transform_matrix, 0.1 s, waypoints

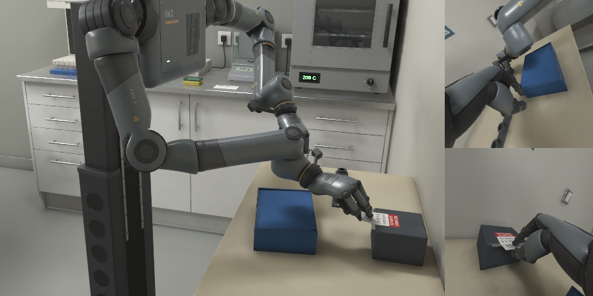R 623 -21 85, 60 12 -79, 74 -45 50, 0, tips 17 33 124, 24 54 126, 6 44 75, -13 40 67. L 391 137 117, 13 -12 -98, -70 70 -17, 4, tips 17 -32 124, 25 -60 125, 6 -44 75, -13 -40 67. Base. Camera 757 -1067 613, -41 85 -35, 90 44 1
right matrix: 0.300 0.738 0.604 0.623 0.883 -0.454 0.116 -0.021 0.360 0.499 -0.789 0.085; gripper: 0.000; thumb: 0.017 0.033 0.124; index: 0.024 0.054 0.126; middle: 0.006 0.044 0.075; ring: -0.013 0.040 0.067
left matrix: -0.707 -0.696 0.128 0.391 -0.708 0.697 -0.116 0.137 -0.008 -0.172 -0.985 0.117; gripper: 0.004; thumb: 0.017 -0.032 0.124; index: 0.025 -0.060 0.125; middle: 0.006 -0.044 0.075; ring: -0.013 -0.040 0.067
base: 0.000 0.000 0.000

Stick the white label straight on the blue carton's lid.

right matrix: 0.301 0.739 0.603 0.624 0.883 -0.454 0.115 -0.021 0.359 0.498 -0.789 0.087; thumb: 0.018 0.042 0.121; index: 0.023 0.043 0.120; middle: 0.006 0.044 0.072; ring: -0.013 0.040 0.064
left matrix: -0.703 -0.700 0.125 0.391 -0.711 0.694 -0.116 0.137 -0.005 -0.171 -0.985 0.117; thumb: 0.017 -0.032 0.123; middle: 0.006 -0.043 0.075
